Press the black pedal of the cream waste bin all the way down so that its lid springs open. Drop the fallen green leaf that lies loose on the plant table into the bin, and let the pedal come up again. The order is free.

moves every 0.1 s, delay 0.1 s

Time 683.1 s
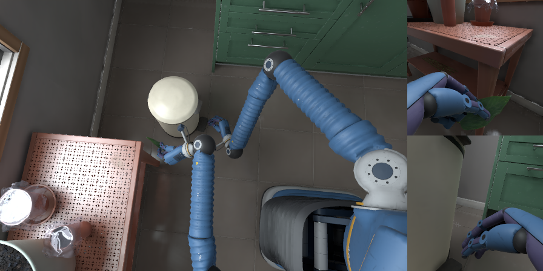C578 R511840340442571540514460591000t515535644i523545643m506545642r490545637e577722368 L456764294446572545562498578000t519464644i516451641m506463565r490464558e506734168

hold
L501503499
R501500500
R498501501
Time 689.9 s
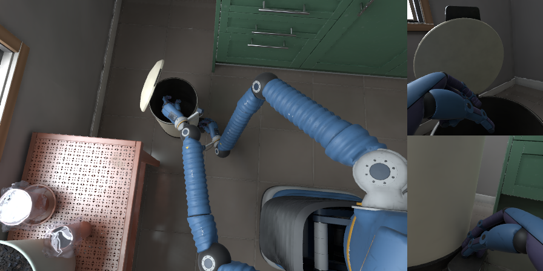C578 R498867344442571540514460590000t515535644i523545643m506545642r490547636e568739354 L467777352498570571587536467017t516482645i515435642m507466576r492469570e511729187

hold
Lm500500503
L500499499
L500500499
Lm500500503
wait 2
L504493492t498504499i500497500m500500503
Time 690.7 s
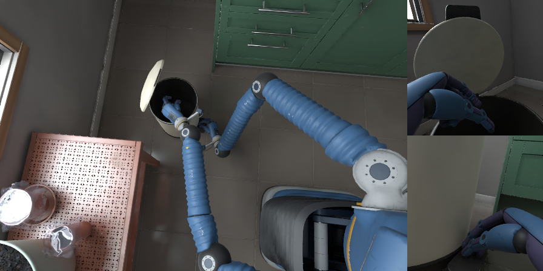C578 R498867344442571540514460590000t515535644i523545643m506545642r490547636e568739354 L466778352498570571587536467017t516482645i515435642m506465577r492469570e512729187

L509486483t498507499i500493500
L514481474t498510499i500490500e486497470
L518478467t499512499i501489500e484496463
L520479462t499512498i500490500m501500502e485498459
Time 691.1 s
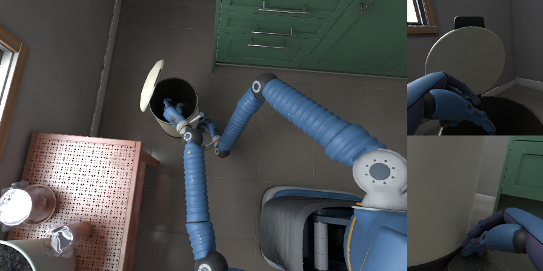C578 R498867344442571540514460590000t515535644i523545643m506545642r490547636e567739354 L470773346498570571587536467026t516488644i515428642m506466578r492469570e508728179

L522483461t499510498i500492500e488501459
L523487460t499506499e491503459
L523489458m500500501e493503459
L523491457e495503458
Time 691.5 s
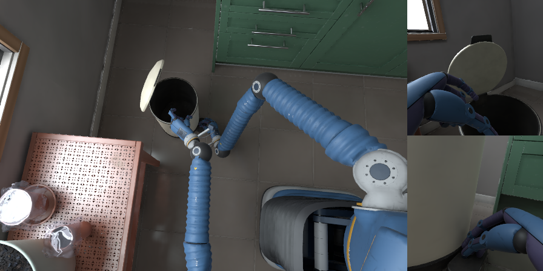C578 R498867344442570540514460590000t515535644i523545643m506545642r490547636e568739354 L479765329497570571587536468043t515499643i515417642m507466580r492469570e502728161

L523492458e496504459
L523493459e498504461
L521493462e499503464
L516494471e500501473
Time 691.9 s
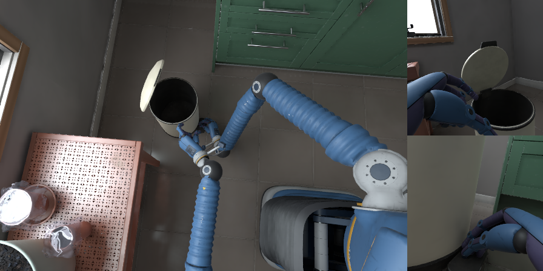C578 R498867344442570540514460590000t515535644i523545643m506545642r490547636e568740353 L488762311497570571587536468045t515501642i515417642m507466580r492469570e500729143

L511497482e500501483
L505498492
L501498497
hold
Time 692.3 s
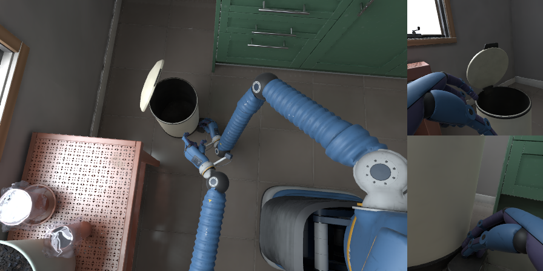C578 R498867344442571540514460590000t515535644i523545643m506545642r490547636e568740353 L493761302497570571587536467045t515501642i515417642m507466580r492469570e500730134

hold
R503497499499500498500
R504486499499501496500t500495500i501506500m500507501r499507503e498489506
R502476500t500480501i503520501m500518502r499522502e498484509
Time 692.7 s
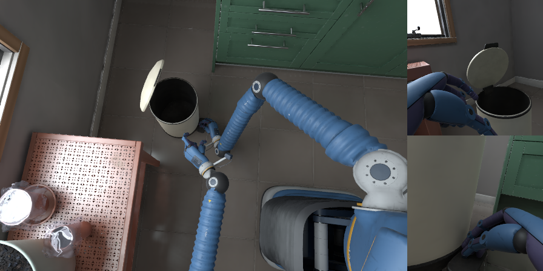C578 R498867344443572540513460591000t515535644i523545643m506545642r490547637e568739354 L493761302498570571587536467045t515501642i515417642m507466580r492469570e500729134

R500470500t500470500i502530501m500530501r500528500e499482509
R509473498t500473498i500522499m500523499r501518499e502485510
R517474495t500484498i498514498m500515498r501512498e506486511
R523475493t500495499i498506499
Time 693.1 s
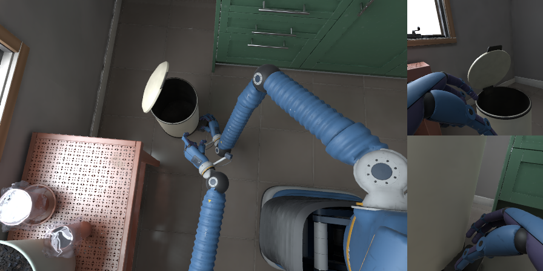C578 R501855343445573540513460591054t515506644i524574643m506575643r490574638e569729361 L493760302498570571587536467045t515501642i515417642m507466580r492469570e500729134

R526473493500500500500t500499500
R530475492
R531477491
R530479491
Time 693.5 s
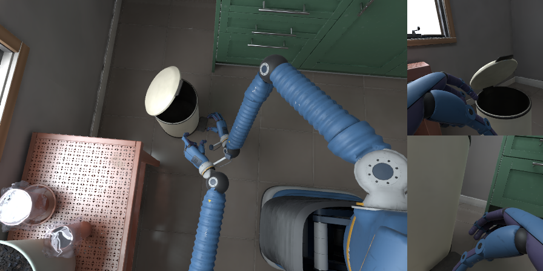C578 R511845341445573540513460591061t515503643i523579642m506579642r490580637e574724366 L493760302498570571587536467045t515501642i515417642m507466580r492469570e500729134

R529481491
R522486494
R514491495
R507495498
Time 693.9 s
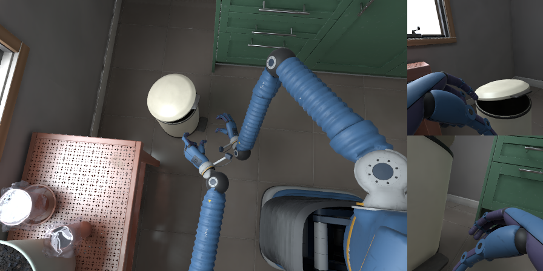C578 R522838337445573540513460591061t515503643i523579642m506579642r490580637e580721370 L493760302498570571587536467045t515501642i515417642m507466580r492469570e500729134

hold
hold
hold
hold
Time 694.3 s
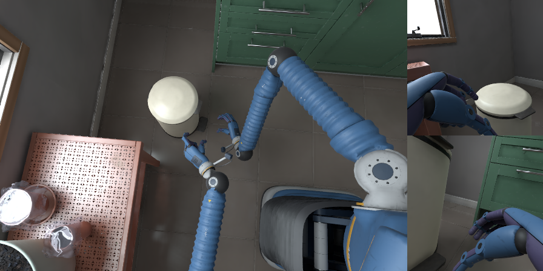C578 R524837337445573540513460591061t515503643i523579642m506579642r490580637e580720371 L493760302498570571587536467045t515501642i515417642m507466580r492469570e500729134

hold
hold
hold
hold
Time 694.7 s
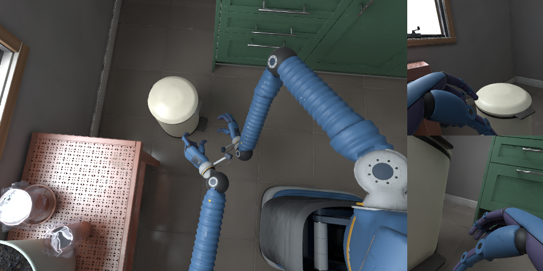C578 R524837337445573540513460591061t515503643i523579642m506579642r490580637e580720371 L493760302498570571587536467045t515501642i515417642m507466580r492469570e500729134

hold
hold
hold
hold
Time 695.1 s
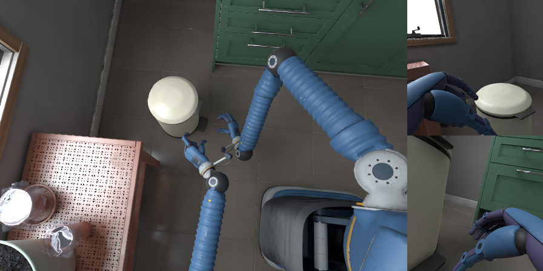C578 R524837337445573540513460591061t515503643i523579642m506579642r490580637e580720371 L493760302498570571587536467045t515501642i515417642m507466580r492469570e500729134

done
